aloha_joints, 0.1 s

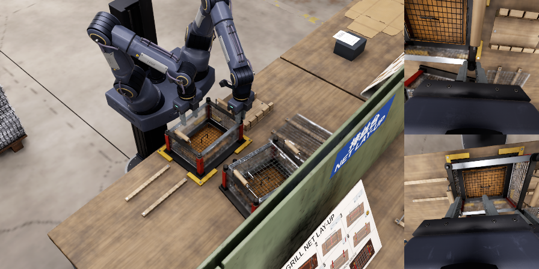R joints -25 10 -8 115 -20 63 29, 361 -159 218, 0 0 -100, 0 100 0, 50. L joints -44 44 -25 91 -2 56 25, 467 22 152, 0 0 -100, -1 100 0, 18. Torso joints 532. Base. Camera 1244 -926 1430, -48 46 -75, 71 70 -4
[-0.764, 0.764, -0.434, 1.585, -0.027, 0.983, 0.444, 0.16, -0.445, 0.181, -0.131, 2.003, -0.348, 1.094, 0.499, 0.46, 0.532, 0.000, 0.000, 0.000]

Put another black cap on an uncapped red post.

[-0.764, 0.763, -0.434, 1.586, -0.027, 0.983, 0.443, 0.26, -0.445, 0.181, -0.131, 2.003, -0.348, 1.094, 0.499, 0.46, 0.532, 0.000, 0.000, 0.000]
